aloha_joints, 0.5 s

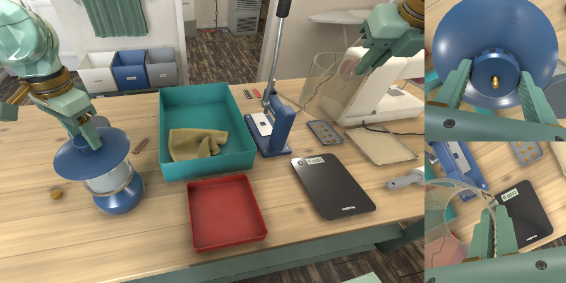R joints 116 78 -83 114 -138 125 8, 431 -427 363, 37 -14 -92, -32 -95 1, 5. L joints 107 36 -97 94 136 -110 50, 491 174 247, 0 0 -100, 68 73 0, 54. Torso joints 395. Base. Head -14 46. Camera 126 -20 553, 67 -17 -72, -25 -97 0
[1.870, 0.627, -1.690, 1.640, 2.370, -1.914, 0.872, 0.49, 2.028, 1.364, -1.453, 1.986, -2.411, 2.184, 0.141, 0.04, 0.395, 0.000, 0.000, 0.000, -0.249, 0.800]

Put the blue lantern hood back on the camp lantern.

[1.867, 0.628, -1.690, 1.642, 2.366, -1.911, 0.871, 0.62, 2.028, 1.365, -1.450, 1.986, -2.408, 2.183, 0.142, 0.00, 0.395, 0.000, 0.000, 0.000, -0.249, 0.800]
